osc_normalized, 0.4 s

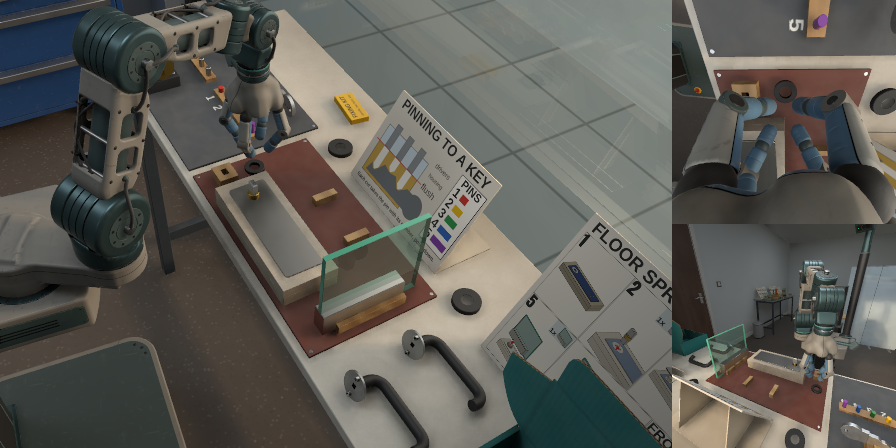R 525 107 84, 0 -1 -100, 78 -63 0, 34, tips 0 -26 158, 28 0 158, 0 27 158, -27 0 158. Base. Camera 192 -873 984, 32 59 -74, 91 -41 7

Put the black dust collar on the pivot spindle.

[0.006, 0.060, -0.085, 0.001, -0.002, 0.012, 0.62, 0.000, -0.009, 0.006, 0.007, 0.000, 0.008, 0.000, 0.010, 0.008, -0.013, 0.000, 0.007, 0.000, 0.000, 0.000]
